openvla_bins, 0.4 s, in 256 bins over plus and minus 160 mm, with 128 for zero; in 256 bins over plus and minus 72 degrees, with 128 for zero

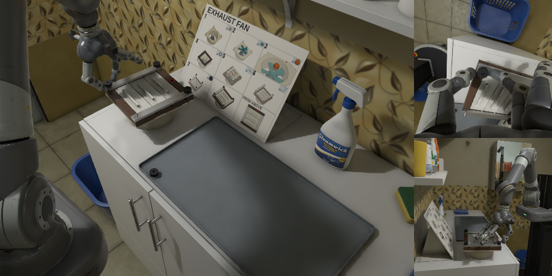R -320 -185 1148, 5 66 75, 58 -63 51, 31, tips 0 -28 176, 30 117 164, 0 26 178, -30 123 159. Camera 809, -2 -70 -71

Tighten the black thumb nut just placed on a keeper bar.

128 126 126 127 127 128 59 128 127 128 128 127 129 128 130 128 128 129 128
